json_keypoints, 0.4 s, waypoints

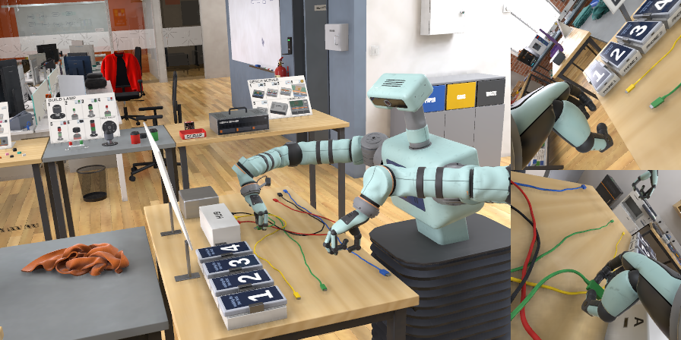R 575 -118 35, 0 0 -100, -4 100 0, 5, tips 15 26 91, 15 50 92, 6 38 53. L 504 333 131, 0 0 -100, -100 1 0, 15, tips 14 -20 90, 14 -58 92, 5 -37 62. Base. Camera 1011 1408 696, -26 -93 -28, -96 28 -5
{"right": {"points": [575.7, -118.2, 155.2, 575.9, -130.8, 35.2, 575.0, -105.7, 35.2], "thumb": [14.5, 26.2, 90.8], "index": [15.0, 50.2, 92.2], "middle": [5.7, 37.7, 52.8]}, "left": {"points": [503.5, 332.6, 251.0, 486.2, 332.9, 131.0, 520.8, 332.7, 131.0], "thumb": [14.3, -20.3, 90.4], "index": [14.0, -58.3, 91.8], "middle": [5.3, -36.5, 62.2]}, "base": [0.0, 0.0, 0.000]}

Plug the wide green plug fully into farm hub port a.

{"right": {"points": [589.7, -120.1, 155.2, 589.8, -130.3, 35.2, 589.1, -110.3, 35.2], "thumb": [16.8, 43.2, 81.9], "index": [18.9, 34.2, 81.2], "middle": [5.7, 37.7, 52.7]}, "left": {"points": [502.9, 333.1, 251.2, 486.0, 332.8, 131.2, 520.7, 332.5, 131.3], "thumb": [14.4, -20.7, 91.3], "index": [13.9, -58.4, 91.7], "middle": [5.3, -36.5, 61.3]}, "base": [0.0, 0.3, 0.000]}
